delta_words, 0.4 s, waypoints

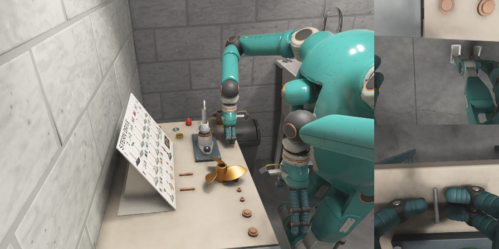R 140 653 1045, -2 100 -1, 7 -1 -100, 18, tips 0 -19 129, 12 17 130, -12 17 130. L 231 546 547, 0 100 0, -5 0 100, 126, tips 0 75 145, 12 -74 147, -12 -74 147. Base. Camera 1453, -3 47 88, 100 5 0

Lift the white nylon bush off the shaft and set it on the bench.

R up 4 tipright 1 open 3t500499500i500502500m500502500 L down 1 tipaway 0 B501499500
